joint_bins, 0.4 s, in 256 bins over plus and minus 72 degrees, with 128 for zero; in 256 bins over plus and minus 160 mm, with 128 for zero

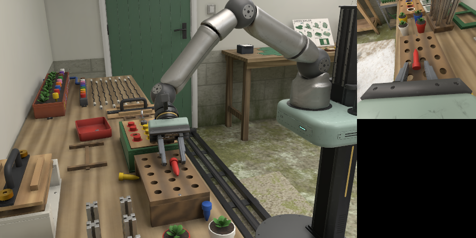R joints -8 54 5 81 68 52 58, 658 294 85, 8 80 -59, 99 -10 -1, 40. Torso joints 501. Camera 849 1090 486, -24 -91 -33, -96 26 -3

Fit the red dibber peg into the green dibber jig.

128 128 128 128 128 128 128 42 128
